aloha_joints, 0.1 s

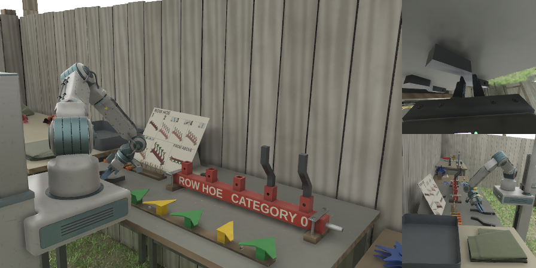R joints -59 64 -41 110 81 82 8, 359 316 26, -52 47 -71, -67 -74 1, 15. Torso joints 522. Base. Camera -464 -931 552, 75 63 -22, 65 -76 2
[-1.035, 1.115, -0.715, 1.914, 1.412, 1.433, 0.141, 0.14, 0.522, 0.000, 0.000, 0.000]

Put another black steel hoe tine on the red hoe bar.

[-1.071, 1.037, -0.796, 1.981, 1.373, 1.415, 0.179, 0.00, 0.522, 0.000, 0.000, 0.000]
